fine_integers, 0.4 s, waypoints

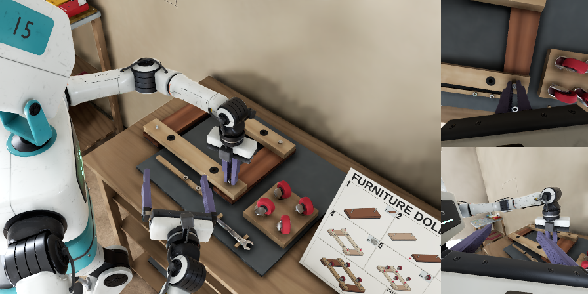R 353 -68 255, 15 99 -7, 94 -16 -29, 128. L 530 35 73, 1 0 -100, 70 -71 1, 12. Base. Camera 247 -741 1076, 21 65 -73, 95 -30 1
35332,-6779,25476,-14869,-9331,-10677,12800,53022,3518,7267,29005,11946,112,1204,0,0,0

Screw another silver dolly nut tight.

35291,-6736,25453,-14869,-9332,-10678,12800,52959,3492,7264,31409,-1406,-49,902,-3,-3,-2
